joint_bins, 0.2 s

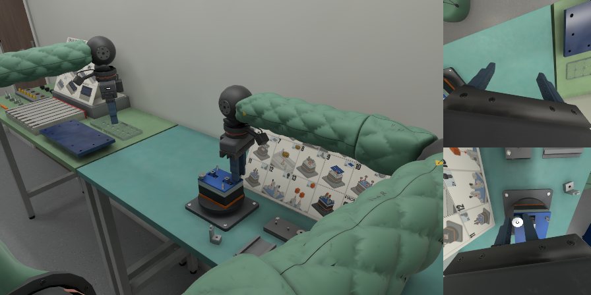R joints 90 30 -91 102 -90 89 166, 755 -9 968, 0 0 -100, -100 6 0, 24. L joints 103 63 -97 98 96 -93 -10, 785 459 1063, 0 0 -100, 71 71 0, 88. Torso joints 640. Camera 6 -388 1487, 77 44 -46, 47 -88 -5

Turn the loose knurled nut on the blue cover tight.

128 128 129 128 129 129 81 57 128 128 128 128 128 128 128 204 128
